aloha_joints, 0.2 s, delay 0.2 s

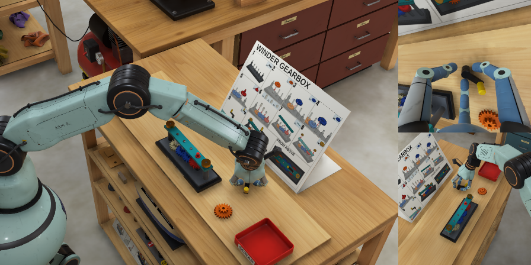R joints 42 51 69 35 55 73, 531 -359 36, 31 25 -92, -64 -66 -40, 34, tips 0 -25 146, 22 13 146, -21 12 146. Torso joints 279. Base. Camera -289 -1022 1222, 49 53 -69, 75 -66 2
[0.727, 0.890, 1.204, 0.612, 0.965, 1.274, 0.24, 0.000, -0.025, 0.146, 0.022, 0.013, 0.146, -0.021, 0.012, 0.146, 0.279, 0.000, 0.000, 0.000]

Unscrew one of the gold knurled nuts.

[0.733, 0.825, 1.201, 0.587, 1.024, 1.315, 0.24, 0.000, -0.026, 0.146, 0.022, 0.013, 0.146, -0.022, 0.012, 0.146, 0.279, 0.000, 0.000, 0.000]
